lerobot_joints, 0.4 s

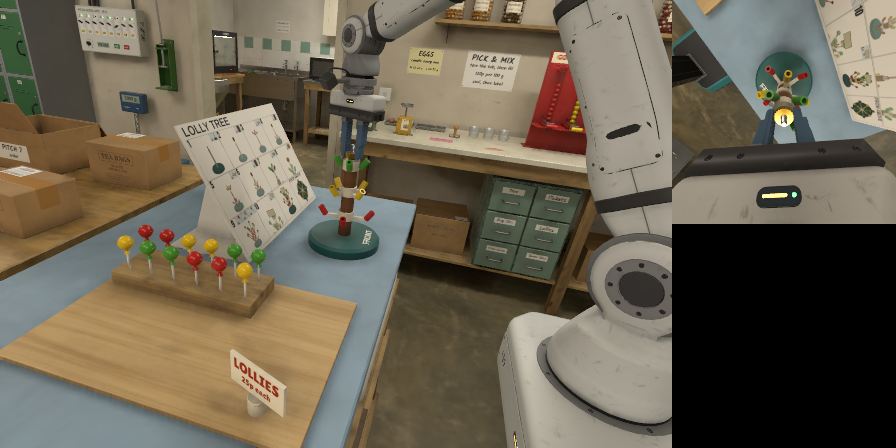R joints 36 25 90 0 65 77, 507 -326 221, 0 0 -100, 92 -39 0, 25. Torso joints 527. Base. Camera 322 466 421, 23 -88 -42, -95 -29 8
{"j1.pos": 36.0, "j2.pos": 24.7, "j3.pos": 89.9, "j4.pos": -0.2, "j5.pos": 65.4, "j6.pos": 77.2, "grip.pos": 23, "t1.pos": 526.6, "forward.pos": 0.0, "left.pos": 0.0, "turn_left.pos": 0.0}

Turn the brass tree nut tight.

{"j1.pos": 36.0, "j2.pos": 24.5, "j3.pos": 90.3, "j4.pos": -0.2, "j5.pos": 64.9, "j6.pos": 123.8, "grip.pos": 0, "t1.pos": 526.6, "forward.pos": 0.1, "left.pos": 0.0, "turn_left.pos": 0.0}
